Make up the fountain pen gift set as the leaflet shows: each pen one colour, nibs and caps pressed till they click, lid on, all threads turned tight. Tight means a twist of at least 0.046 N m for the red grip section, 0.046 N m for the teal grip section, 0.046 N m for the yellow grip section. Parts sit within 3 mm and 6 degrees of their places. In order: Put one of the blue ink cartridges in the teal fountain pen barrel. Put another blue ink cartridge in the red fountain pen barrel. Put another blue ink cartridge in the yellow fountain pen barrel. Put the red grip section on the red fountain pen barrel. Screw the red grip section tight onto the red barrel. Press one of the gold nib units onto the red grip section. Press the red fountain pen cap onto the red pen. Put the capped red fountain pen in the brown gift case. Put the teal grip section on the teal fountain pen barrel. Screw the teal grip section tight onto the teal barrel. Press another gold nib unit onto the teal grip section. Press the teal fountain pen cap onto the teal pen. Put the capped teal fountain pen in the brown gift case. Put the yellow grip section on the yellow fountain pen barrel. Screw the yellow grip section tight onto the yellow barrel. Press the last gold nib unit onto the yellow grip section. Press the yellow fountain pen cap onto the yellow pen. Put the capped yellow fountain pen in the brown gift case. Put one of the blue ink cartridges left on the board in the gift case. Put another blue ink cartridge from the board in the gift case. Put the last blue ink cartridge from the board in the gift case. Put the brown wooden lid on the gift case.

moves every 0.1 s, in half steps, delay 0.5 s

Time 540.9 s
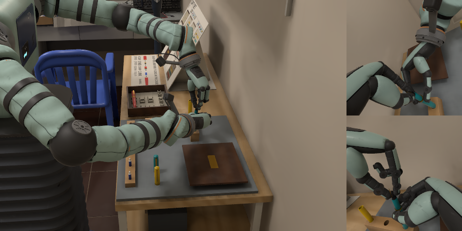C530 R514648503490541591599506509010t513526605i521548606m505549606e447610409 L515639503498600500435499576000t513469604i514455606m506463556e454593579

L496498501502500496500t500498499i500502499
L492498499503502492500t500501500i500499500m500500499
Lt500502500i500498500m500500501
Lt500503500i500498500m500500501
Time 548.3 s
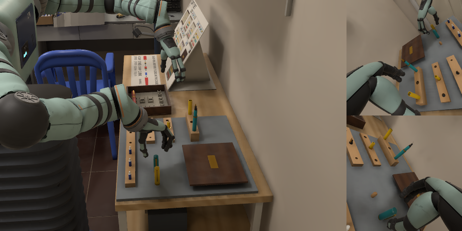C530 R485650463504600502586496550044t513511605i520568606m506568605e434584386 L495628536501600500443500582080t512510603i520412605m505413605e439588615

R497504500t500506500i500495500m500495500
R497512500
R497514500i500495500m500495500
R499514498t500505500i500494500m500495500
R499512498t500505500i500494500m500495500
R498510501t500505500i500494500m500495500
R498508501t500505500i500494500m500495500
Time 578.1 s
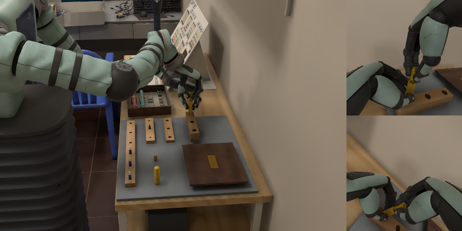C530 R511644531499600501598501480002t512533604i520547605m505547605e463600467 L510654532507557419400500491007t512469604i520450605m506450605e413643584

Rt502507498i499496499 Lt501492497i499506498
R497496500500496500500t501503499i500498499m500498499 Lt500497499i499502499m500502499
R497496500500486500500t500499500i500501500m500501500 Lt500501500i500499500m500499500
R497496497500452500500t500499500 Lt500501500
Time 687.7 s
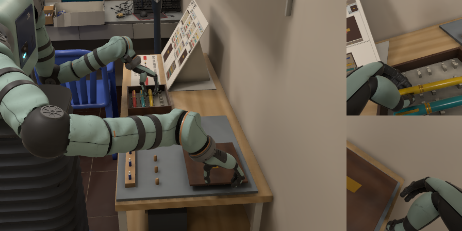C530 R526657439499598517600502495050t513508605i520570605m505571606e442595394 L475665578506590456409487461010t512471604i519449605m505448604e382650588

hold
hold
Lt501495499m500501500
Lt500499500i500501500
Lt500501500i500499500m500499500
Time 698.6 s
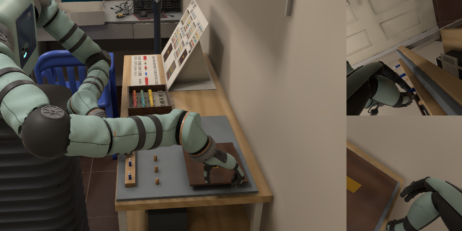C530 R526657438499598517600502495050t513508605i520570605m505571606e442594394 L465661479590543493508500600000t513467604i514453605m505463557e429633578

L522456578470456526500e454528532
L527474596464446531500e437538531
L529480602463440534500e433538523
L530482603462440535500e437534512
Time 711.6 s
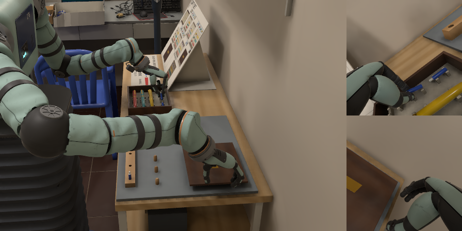C530 R526657438499598517600502495050t513508605i520570605m505571606e442595394 L486662572512598483402510484000t512467604i514456606m506463553e391645599

hold
hold
L498498501
hold
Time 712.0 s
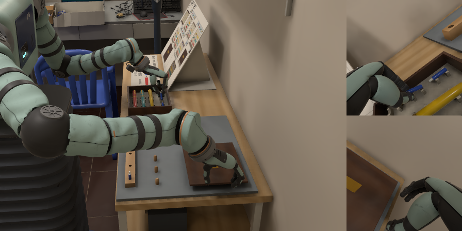C530 R526657438499598517600502495050t513508605i520570605m505571606e442595394 L486662572512598483402510484000t512467604i514456606m506463553e391645599

hold
hold
L497496500
hold
L498498501
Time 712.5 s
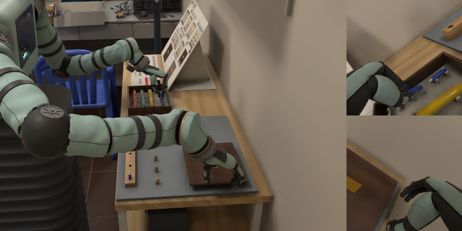C530 R526657439498598517600502495050t513508605i520570605m505571606e442595394 L486662572512598483402510484000t512468604i514456606m506463553e391645599

hold
hold
hold
Lt501493498i501506498
Lt500499500i500501500
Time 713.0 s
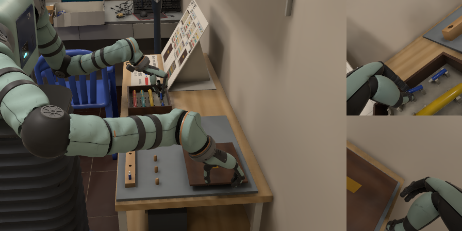C530 R526657439499598517600502495050t513508605i520570605m505571606e442595394 L486662572512598483402510484000t512468604i514456606m506463553e391645598

Lt500501500i500499500
Lt500502500i500499500
Lt500502500i500498500
Lt500502500
Lt501506500i499493500m500500502
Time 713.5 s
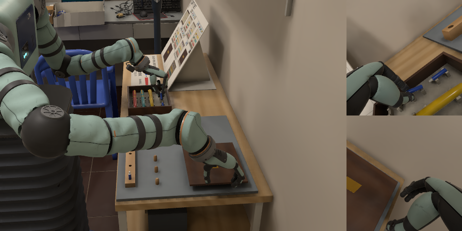C530 R526657438499598517600502495050t513508605i520570605m505571606e442595394 L486662572512598483402510484000t512468605i514456606m506463553e391645599

Lm500502503
Lt500504500i499495500m500500506
Lt500500499m500500504
Lt500498500i500499500m500500503
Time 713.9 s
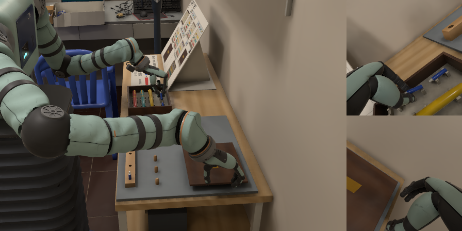C530 R526657439499598517600502495050t513508605i520570605m505571606e442595394 L486662572512598483402510484000t512470605i514454606m506463553e391645599

Lm500500502
hold
Lm500500502
Li500498500
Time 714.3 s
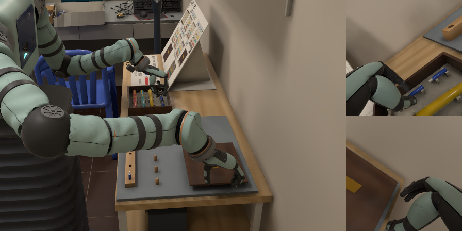C530 R526657439499598517600502495050t513508605i520570605m505571606e442595394 L486662572512598483402510484006t513475605i513449606m506464558e391645599

L500494500m500500502
L500484500
L497464500i499498500
L495446491502502499500
L494434471508510493500i500501500
L490438445515518487500
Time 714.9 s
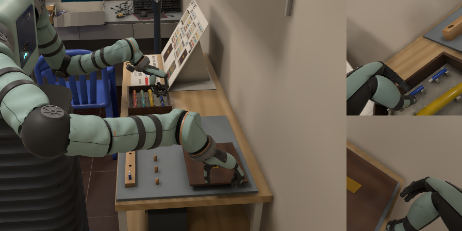C530 R526657439499598517600502495050t513508605i520570605m505571606e442595394 L486662572512598483402510484004t513473605i513449605m506464561e391645599

L484460411524530482500
L479478389529538478500
L479482384532540475500
L479484384532540475500
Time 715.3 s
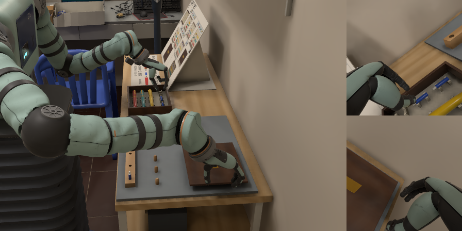C530 R526657439499598517600502495050t513508605i520570605m505571606e442595394 L485652569514598485402512488005t513473605i513448605m506464562e395645598

L478486385529540475500e536496480
L478486385529540475500e543492479
L478486385530542474500
L476488386532542475500
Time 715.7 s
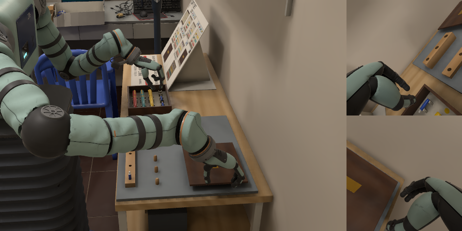C530 R526657438499598517600502495050t513508605i520570605m505571606e442595394 L482645547529596501406528518004t513473605i513449605m506464562e399646593

L475496387530540477500
L472502387530540477500e555480463
L472506387530542477500e560476462
L470510388530542477500e556474455
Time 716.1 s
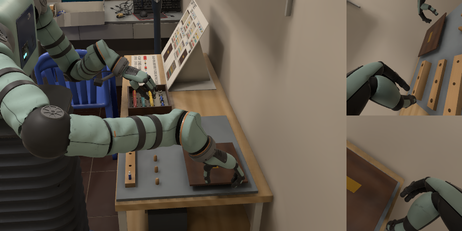C530 R526657438499598517600502495050t513508605i520570605m505571606e442594394 L477642521549586512423537552004t513473605i513449605m506464562e407645587

L470512388530542477500e555470448
L472512390530542477500e554464440
L472510390530540477500e552460434
L473510394530540477500
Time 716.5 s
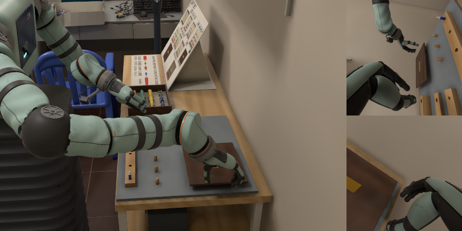C530 R526657438499598517600502495050t513508605i520570605m505571606e442595394 L472642495568572513451532581004t513473605i513449605m506464562e419641577

L475510403527538479500e546446434
L485516421521530485500e547438441
L502534451513520491500e531456460
L515544477507510496500e512480480
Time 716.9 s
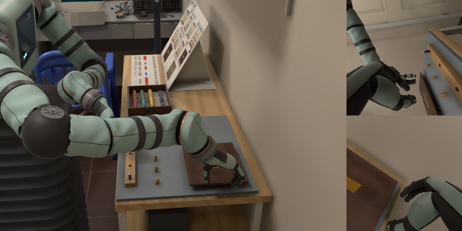C530 R526657438499598517600502495050t513508605i520570605m505571606e442595394 L466644470584554505483517597004t513473605i513449605m506464562e429634563

L516538494
L511526501
L506512500
hold
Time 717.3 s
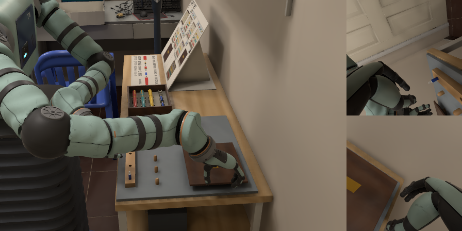C530 R526657438499598517600502495050t513508605i520570605m505571606e442595394 L463649452590542494506501600004t513473605i513449605m506464562e437624550

hold
hold
L503502503500502500500
L505506503
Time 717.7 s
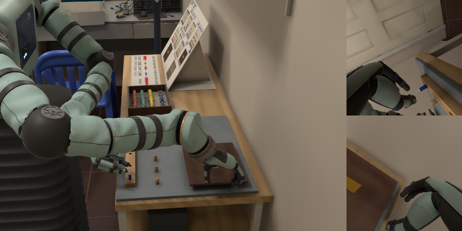C530 R526657439499598517600502495050t513508605i520570605m505571606e442594394 L466656451590542493508500600004t513473605i513449605m506464562e437624549

L504510502
L503512500
L501510502
L501508502
L501506502
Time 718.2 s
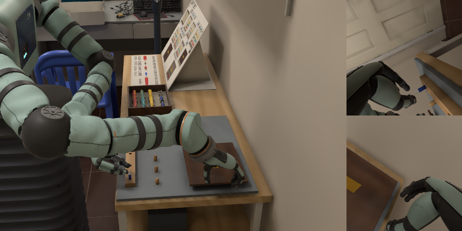C530 R526657438499598517600502495050t513508605i520570605m505571606e442594394 L466657451590542492509500600004t513473605i513449605m506464562e437623549

L500504503
hold
L498498501
hold
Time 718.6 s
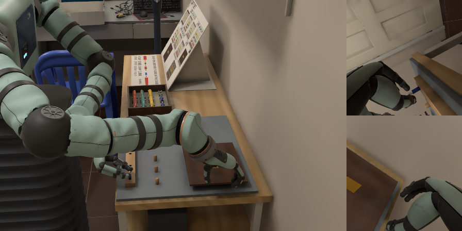C530 R526657438499598517600502495050t513508605i520570605m505571606e442594394 L468660450590542492509500600004t513473605i513449605m506464562e437624548

hold
Lt500496500i500503500
Lt500494500i500505500
Lt500494500
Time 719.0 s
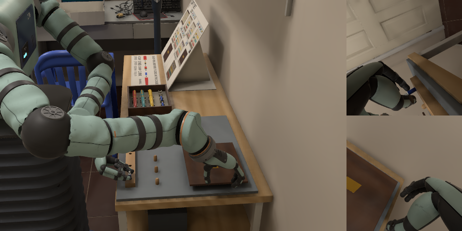C530 R526657438499598517600502495050t513508605i520570605m505571606e442594394 L468661450590542492509500600004t513473605i513449605m506464562e436624548

Lt500494500i501505500
Lt500497499i500502499
Lt501494498i501507498m500500499
Lt501490496i502511496m500500497
Lt501489496i502512496
Lt501488496i502512496m500500497
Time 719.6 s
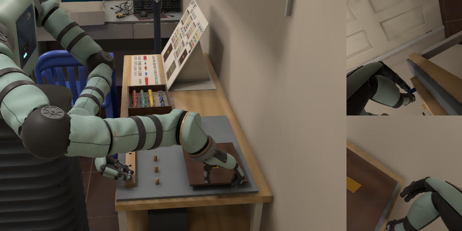C530 R526657438499598517600502495050t513508605i520570605m505571606e442594394 L468661450590542492509500600000t513469605i513452606m506464562e436624548

Lm500500497
hold
Li502512495m500500497
hold
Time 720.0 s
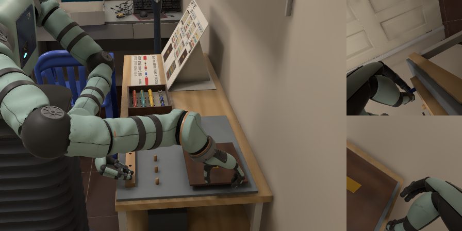C530 R526657438499598517600502495050t513508605i520570605m505571606e442594394 L468661450590542492509500600000t513467605i514453606m506464561e436624548

L498494501
L497472503m500500498
L498448507498498501500
L502440533492490507500e513494528
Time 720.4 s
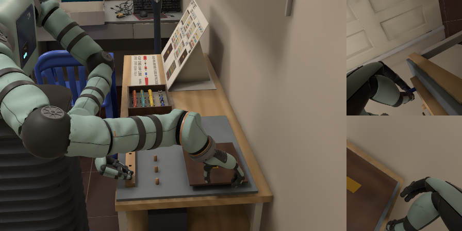C530 R526657438499598517600502495050t513508605i520570605m505571606e442594394 L468661450590542492509500600000t513467605i513453606m506464557e436624548

L505442564486480512500i502511496m500499498e506508550
L508458593480470517500e486530570
L513476613474462522500e467544581
L513486623473458523500e455546583
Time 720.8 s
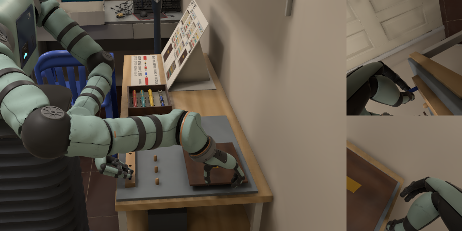C530 R526657438499598517600502495050t513508605i520570605m505571606e442594394 L468657451590543492509500600000t513467605i514454605m506464555e438623549

L513488626473456523500e451542579
L513488626474456525500
L515490625474458525500
L516490626473458523500e444524567
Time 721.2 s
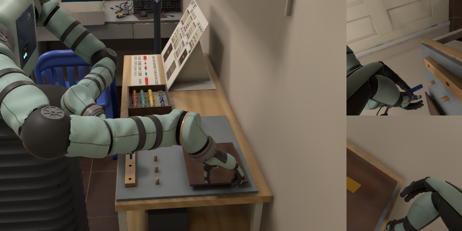C530 R526657438498598518600502495050t513508605i520570605m505571606e442594394 L470647467585553502491512599000t513467605i514453606m506463553e436628565

L514490627475456524500e446516562
L514492627475456524500e446512557
L516496629474458525500e445508555
L516500629474458525500e448502553
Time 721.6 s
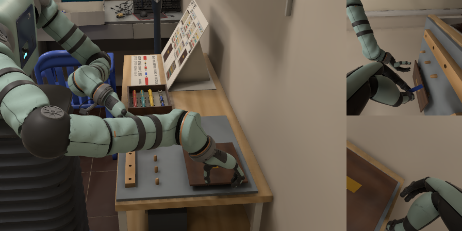C530 R526657438499598517600502495050t513508605i520570605m505571606e442595394 L473645494570570513457526587000t513467605i514453606m506463553e424636582

L516502629474456525500e452496549
L514504630474456525500e457492548
L514504630474458525500e462488545
L514504630474458525500e468482543
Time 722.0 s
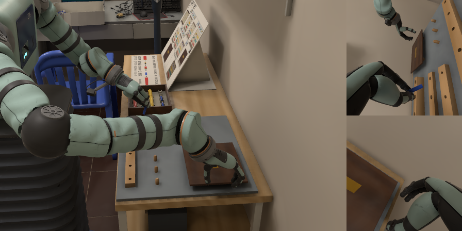C530 R526657438499598517600502495050t513508605i520570605m505571606e442595394 L477644522550585516428530563000t513467605i514453606m506463553e413639596

L513504629474458525500
L512504621475460524500
L511506609479464521500
L507522579485474516500
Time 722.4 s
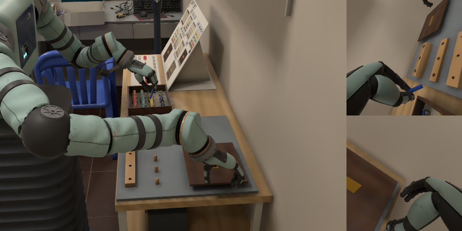C530 R526657438499598517600502495050t513508605i520570605m505571606e442595394 L480645550527596510408523531000t513467605i514453606m506463553e403637608

L503540547492484509500
L501542523497492503500
L498536507500498500500
L497520500
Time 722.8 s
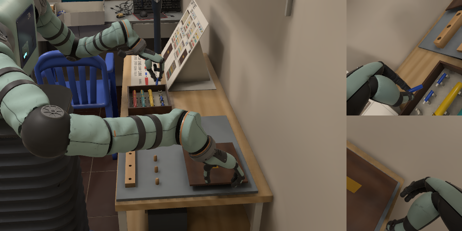C530 R526657439499598517600502495050t513508605i520570605m505571606e442595394 L483647577507600495400507498000t513467605i514453606m506463553e398632616

Lt503489496
hold
hold
L496514498494492490500
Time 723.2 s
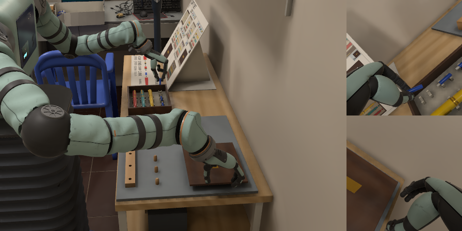C530 R526657439499598517600502495050t513508605i520570605m505571606e442594394 L484655586501599489401500487000t513467605i514453606m506463553e394633616

L493528495490486479500
L493524495493492485500
L494514500498498494500t500490496i502512495
L498506501
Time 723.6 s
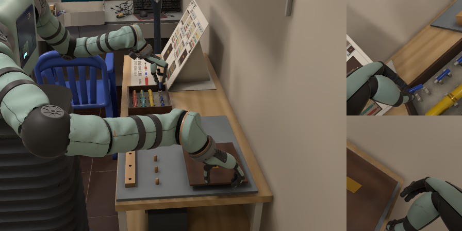C530 R526657439499598517600502495050t513508605i520570605m505571606e442594394 L484657586502599490401500488000t514467605i514453606m506463553e394633616

hold
hold
hold
L498500501500510503500
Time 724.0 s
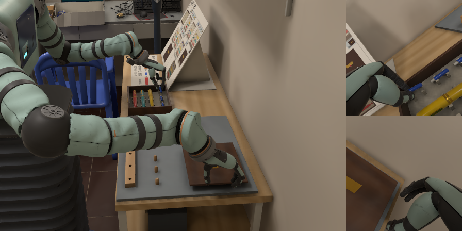C530 R526657439499598517600502495050t513508605i520570605m505571606e442594394 L484662585512598485402509481000t514467604i514453606m506463553e387638613

L500500503500518506500
L498500504498514504500
L498502504498508501500
hold
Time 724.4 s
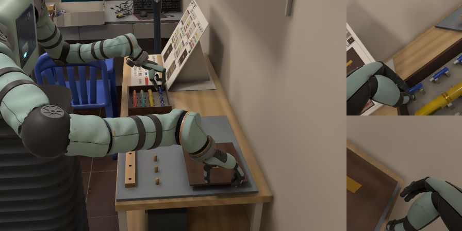C530 R526657439499598517600502495050t513508605i520570605m505571606e442595394 L484662585512598485402509481000t514467604i514454605m506463553e387638612

hold
hold
L498498501
hold
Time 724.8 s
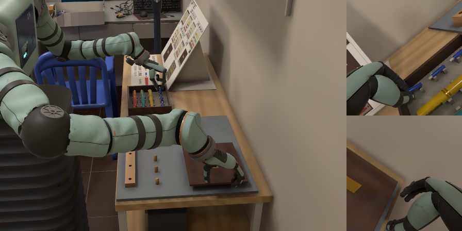C530 R526657438499598517600502495050t513508605i520570605m505571606e442595394 L484663585508598483401507491000t515467604i514453605m506463553e388635616

hold
hold
Lt499490497
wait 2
L498498501
Lt499493498i501509497
Lt500498499i501503499
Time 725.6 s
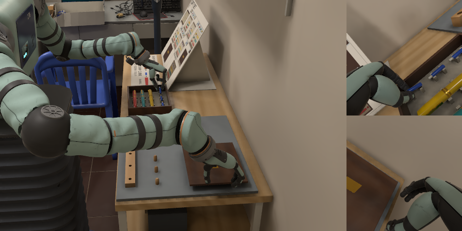C530 R526657439499598517600502495050t513508605i520570605m505571606e442595394 L484663585508598483401507491000t514467604i514453605m506463553e388635616

Lt500501500i500499500
Li500499500
L497498500t500502500i500498500
Lt500503500i500498500
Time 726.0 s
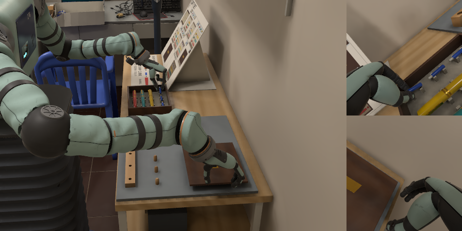C530 R526657439499598517600502495050t513508605i520570605m505571606e442595394 L484662585508598483401507491000t514467604i514453605m506463553e388635616

Lt500504500i500497500
Lt500504500
Lm500500501
Lt500501500i499499500
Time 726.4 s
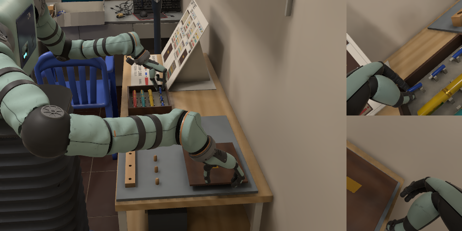C530 R526657439499598517600502495050t513508605i520570605m505571606e442595394 L484663585508598483401506491000t514468605i513451606m506463553e388635616

hold
Li499499500
hold
Li500498500
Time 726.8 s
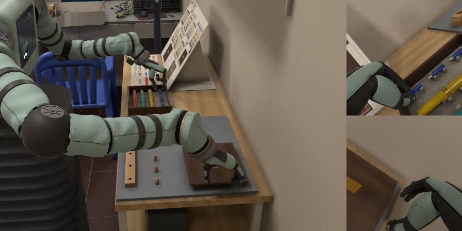C530 R526657439499598517600502495050t513508605i520570605m505571606e442595394 L484663585508598483401506491003t514472605i514449605m506463553e388635616

L498496501
L498492501
L498482501
L498464501m500501502
L499452498t499500500i500501500m500501504
L499452498
L498458501i500501500
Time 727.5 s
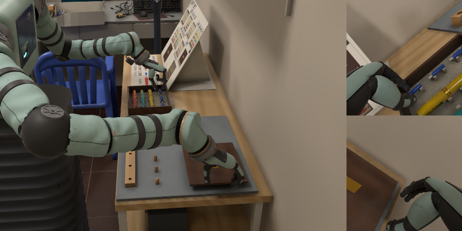C530 R526657439499598517600502495050t513508605i520570605m505571606e442595394 L484662585508598483401507491004t514472605i513448605m506463554e388634616

L498476501m500501503
Lm500501503
hold
Lm499500502
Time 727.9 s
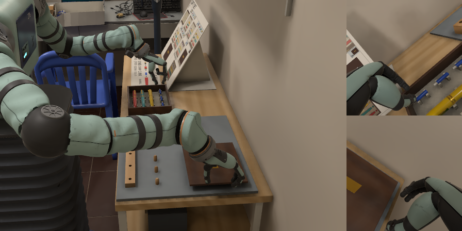C530 R526657439499598517600502495050t513508605i520570605m505571606e442594394 L484653586508598483401507491004t514472605i513448605m506464557e391632619

Li500499500
Lt514495499i499490501m499500507
Lt533481492i498462497m499488531
Lt541466479i504446488m498448544
